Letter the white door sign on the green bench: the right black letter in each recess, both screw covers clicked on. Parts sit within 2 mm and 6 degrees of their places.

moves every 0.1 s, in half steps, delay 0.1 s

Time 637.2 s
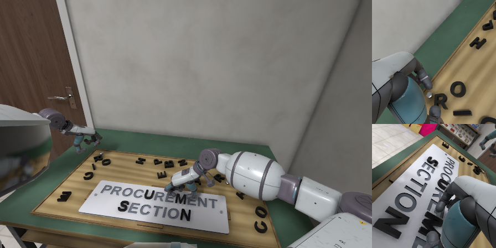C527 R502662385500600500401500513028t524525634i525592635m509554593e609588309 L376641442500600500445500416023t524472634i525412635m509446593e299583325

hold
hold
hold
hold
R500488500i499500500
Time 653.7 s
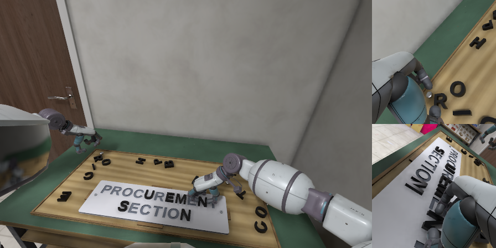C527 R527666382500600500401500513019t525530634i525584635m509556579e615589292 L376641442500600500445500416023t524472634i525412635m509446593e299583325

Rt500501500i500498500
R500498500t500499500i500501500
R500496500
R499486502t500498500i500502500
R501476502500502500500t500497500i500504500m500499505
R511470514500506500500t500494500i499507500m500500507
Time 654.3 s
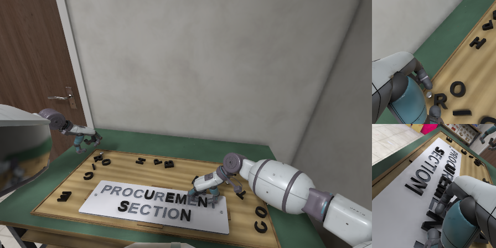C527 R527665382500600500401500512021t524529634i525585635m509556579e615588292 L376641442500600500445500416023t524472634i525412635m509446593e299583325

R525470528500514500500t500496500m500500507
R549474554500524500500m500500507
R568480574500534500500m500499506
R579488588500540500500m500499505
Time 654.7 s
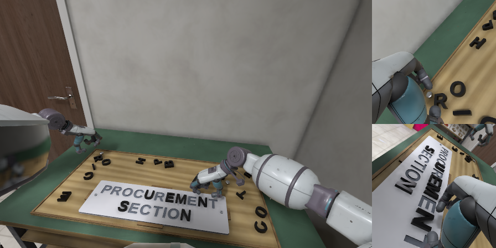C527 R533658388500600500403500522029t524524634i524592636m509556587e616587291 L376641441500600500445500416023t524472634i525412635m509446593e299583325

R582494591500542500500
R582496591502542501500e496498515
R584498591502544501500m500500501e494498519
R583504593502544499500e490502526
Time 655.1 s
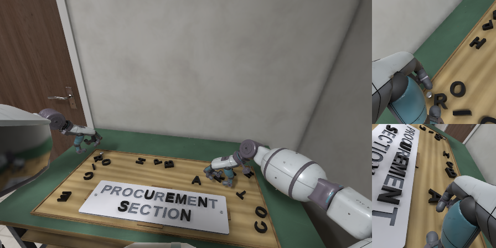C527 R550657407499600499413500550029t524524634i524592636m509555592e615587294 L376641442500600500445500416023t524472634i525412635m509446593e299583325

R582510591502542499500
R577512585502540499500
R567518576501536498500
R548520556503526497500
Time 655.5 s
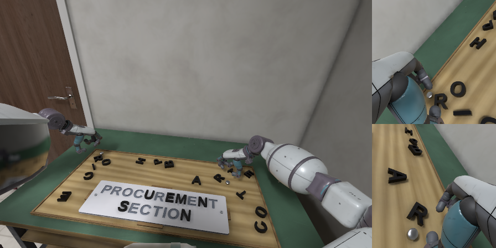C527 R567658425499600499432500574029t524524634i524592636m509555593e612588300 L376641442500600500445500416023t524472634i525412635m509446593e299583325

R529522536503516497500
R514524517
R505520506
R502514501
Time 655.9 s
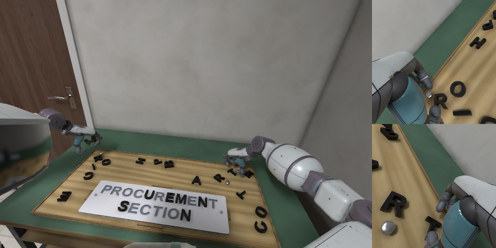C527 R574663434500600500443500582029t524524634i524592636m509555593e610591305 L376641442500600500445500416023t524472634i525412635m509446593e299583325

hold
R498502499500502500500
hold
hold
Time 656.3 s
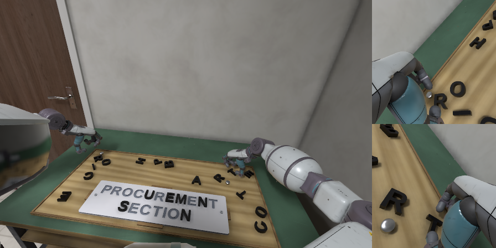C527 R574664434500600500443500582029t524524634i524592636m509555593e610591305 L376641442500600500445500416023t524472634i525412635m509446593e299583325

R502500499
R505502497
R507506496
R505508497
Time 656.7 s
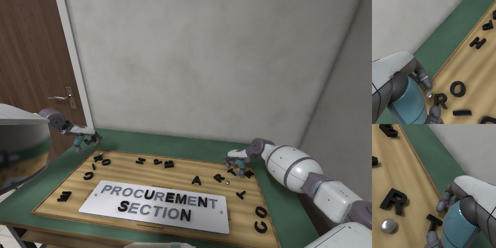C527 R575664434500600500444500583029t524524634i524592636m509555593e610591304 L376641442500600500445500416023t524472634i525412635m509446593e299583325

R502510499
R500510500
R500508500
R500506500
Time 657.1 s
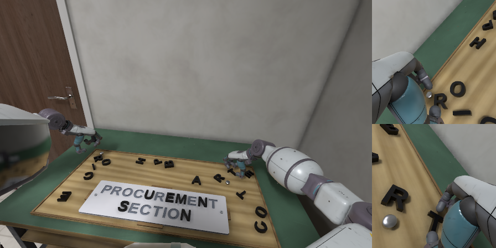C527 R575667433500600500443500582029t524524634i524592636m509555593e610592304 L376641442500600500445500416023t524472634i525412635m509446593e299583325

hold
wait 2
Rt500504500i501497500
Rt500506500i501496500
hold
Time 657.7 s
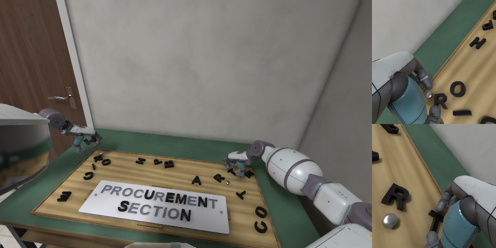C527 R575667433500600500443500583026t524526634i525591636m509555593e610592304 L376641442500600500445500416023t524472634i525412635m509446593e299583325

Ri500495500
Rt500498499i500498499
Rt500501498i500496498m500500498
Rt501504498i501495498m500499496
